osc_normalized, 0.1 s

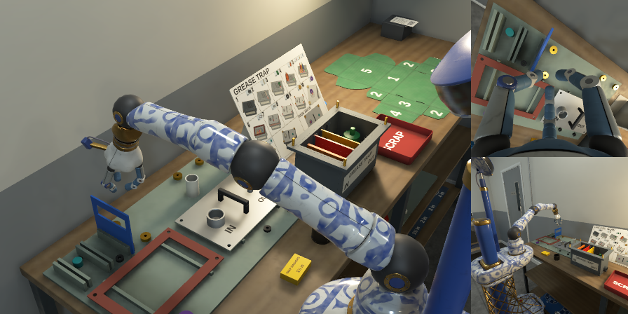R 747 107 213, 31 0 -95, 2 -100 0, 24, tips 0 -20 147, 18 10 147, -17 10 146. Base. Camera -133 763 1057, 50 -64 -59, -79 -61 -1

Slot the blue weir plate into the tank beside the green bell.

[0.021, 0.025, -0.064, 0.000, 0.000, 0.000, 0.65, 0.000, 0.000, 0.000, 0.000, 0.000, 0.000, 0.000, 0.000, 0.000, 0.000, 0.000, 0.000]
